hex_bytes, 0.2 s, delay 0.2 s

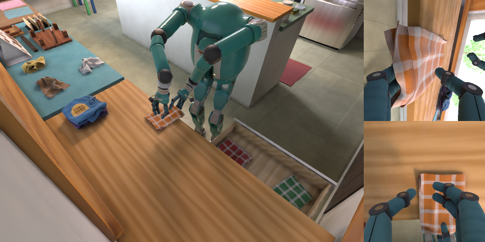R -126 873 835, -17 97 -18, -68 1 73, 29, tips 0 -24 146, 12 23 147, -12 22 147. L -63 960 962, -59 47 -66, -32 -88 -35, 38, tips 0 28 146, 12 -27 147, -12 -27 147. Base. Camera 1761, 0 74 67, 100 0 0

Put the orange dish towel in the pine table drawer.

800800800800800800C408008008008008008008008008008007FB805800800800CE98007E480580081E80380081E803800800800
